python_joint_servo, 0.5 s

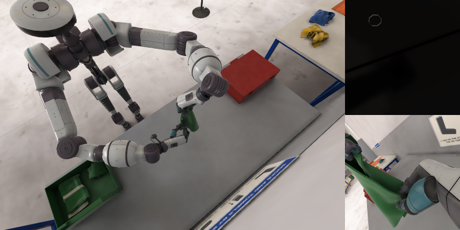R joints 88 18 -78 73 130 -40 7, 732 244 1042, -58 71 -40, 77 63 0, 0, tips 22 45 154, 30 65 155, 6 64 154. L joints 104 46 -64 76 117 -108 -80, 722 289 1205, 2 4 -100, 51 86 4, 0, tips 19 -47 154, 30 -63 155, 6 -61 154. Torso joints 499. Base. Camera 1030 34 1988, -38 20 -90, 59 80 -7
right.servo_j([1.537, 0.315, -1.358, 1.279, 2.275, -0.695, 0.115])
right.gripper.move(0.000)
right.move_thumb(0.022, 0.045, 0.154)
right.move_index(0.030, 0.065, 0.155)
right.move_middle(0.006, 0.064, 0.154)
left.servo_j([1.823, 0.797, -1.112, 1.327, 2.040, -1.889, -1.405])
left.gripper.move(0.000)
left.move_thumb(0.019, -0.047, 0.154)
left.move_index(0.030, -0.063, 0.155)
left.move_middle(0.006, -0.061, 0.154)
torso.move(0.499)
base.move(0.000, 0.000, 0.000)

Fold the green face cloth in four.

right.servo_j([1.399, 0.269, -1.116, 1.283, 1.993, -0.822, 0.237])
right.move_thumb(0.025, 0.080, 0.139)
right.move_index(0.028, 0.040, 0.144)
right.move_middle(0.007, 0.054, 0.149)
left.servo_j([1.824, 0.797, -1.111, 1.327, 2.040, -1.890, -1.404])
left.move_thumb(0.025, -0.082, 0.139)
left.move_index(0.028, -0.039, 0.144)
left.move_middle(0.007, -0.053, 0.149)
